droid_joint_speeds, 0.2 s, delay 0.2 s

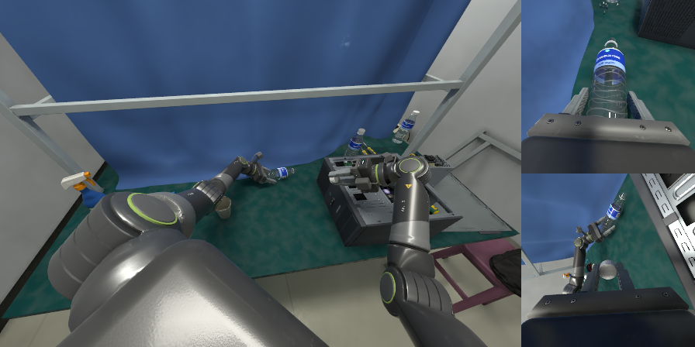R joints 50 -8 67 -129 95 -161, 612 91 257, -5 80 -60, 17 -59 -79, 30. L joints 31 30 37 83 -52 99, 674 395 24, 64 -47 -61, -59 -81 0, 72. Torso joints 744. Camera 122 51 707, 56 42 -71, 60 -80 0

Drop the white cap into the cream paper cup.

[0.00, 0.00, 0.00, 0.00, 0.00, 0.00, 0.77, -0.05, 0.03, 0.14, -0.04, -0.03, 0.11, 0.26, 0.000]
